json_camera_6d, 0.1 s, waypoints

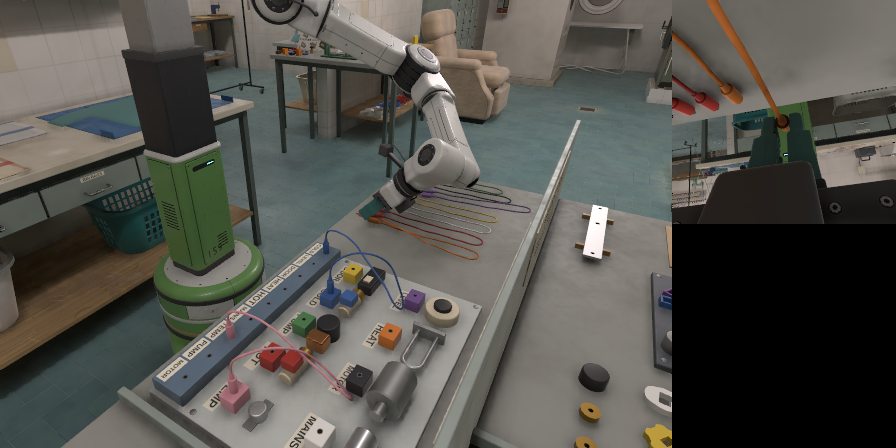R 76 -31 999, -58 43 69, -55 43 -72, 12. Base. Camera 535, -1 -86 -50
{"arm": {"position": [0.076, -0.031, 0.999], "rotation": [0.604, 0.797, 0.015, -0.546, 0.427, -0.721], "gripper": 0.012}, "base": [0.000, 0.000, 0.000]}

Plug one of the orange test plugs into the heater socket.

{"arm": {"position": [0.045, -0.067, 0.925], "rotation": [0.723, 0.634, -0.276, -0.612, 0.400, -0.682], "gripper": 0.000}, "base": [0.000, 0.000, 0.000]}
